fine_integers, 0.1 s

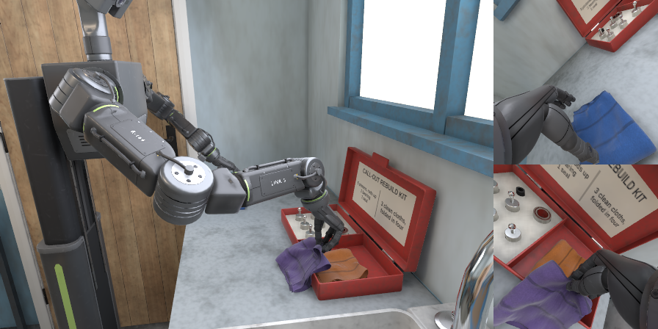R 578 -226 85, -27 -1 -96, 96 0 -27, 0, tips 15 36 105, 18 47 107, 4 42 107, -11 39 102, -23 39 92. L 369 277 82, 0 0 -100, -100 -1 0, 81, tips 12 11 103, 18 -89 104, 3 -89 105, -11 -90 102, -23 -87 86. Base. Camera 348 -926 514, 8 96 -28, 99 -9 -5
57800,-22598,8503,-20755,-20795,2924,0,1481,3617,10510,1794,4691,10681,351,4206,10650,-1067,3871,10248,-2304,3931,9189,36880,27704,8177,22279,-22128,64,8060,1249,1052,10279,1760,-8933,10414,324,-8932,10518,-1065,-9012,10213,-2326,-8698,8624,0,0,0

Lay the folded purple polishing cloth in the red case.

58927,-22590,8337,-20860,-20902,2794,0,1642,6445,9045,1603,2565,9743,364,3329,10163,-1062,3913,10233,-2309,4002,9190,36875,27693,8176,22276,-22126,66,8060,1254,1065,10275,1754,-8944,10379,329,-8951,10515,-1055,-8993,10249,-2342,-8842,8585,5,-6,-1
